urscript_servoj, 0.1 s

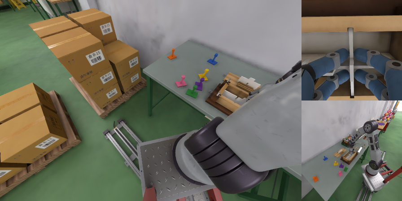R joints 69 24 125 0 32 77, 448 -411 64, 0 0 -100, -83 -56 0, 6, tips 19 -11 146, 18 11 146, -18 11 147, -18 -11 146. Torso joints 381. Base. Camera 292 175 519, 54 -12 -83, -21 -98 0
servoj([1.2077, 0.4116, 2.1747, -0.0030, 0.5527, 1.3374])
rq_move(242)
set_thumb([0.019, -0.011, 0.146])
set_index([0.018, 0.011, 0.146])
set_middle([-0.018, 0.011, 0.147])
set_ring([-0.018, -0.011, 0.146])
set_torso([0.381])
set_base([0.000, 0.000, 0.0000])

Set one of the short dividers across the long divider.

servoj([1.2077, 0.4008, 2.1724, -0.0029, 0.5652, 1.3373])
rq_move(237)
set_thumb([0.019, -0.013, 0.146])
set_index([0.018, 0.013, 0.146])
set_middle([-0.018, 0.013, 0.147])
set_ring([-0.018, -0.013, 0.146])
set_base([0.000, 0.000, 0.0001])
